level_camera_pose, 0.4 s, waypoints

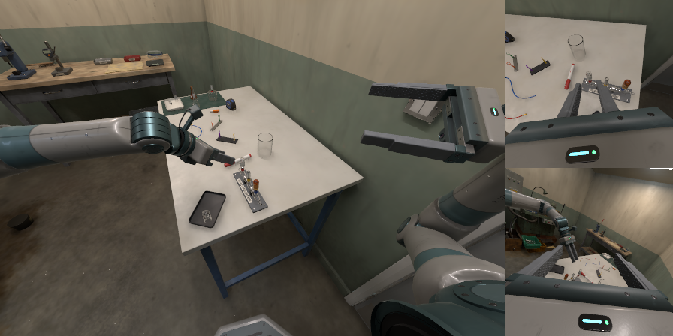R 232 159 325, -90 7 43, 39 -28 88, 128. L -88 389 461, 47 71 53, 75 0 -67, 38. Camera 555, 0 69 73, 100 0 0
R558540331410507543539472588128 L478597365547571553575500433038

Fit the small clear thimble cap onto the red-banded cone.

R558540332410507543539472588128 L477596364547571553574500433038
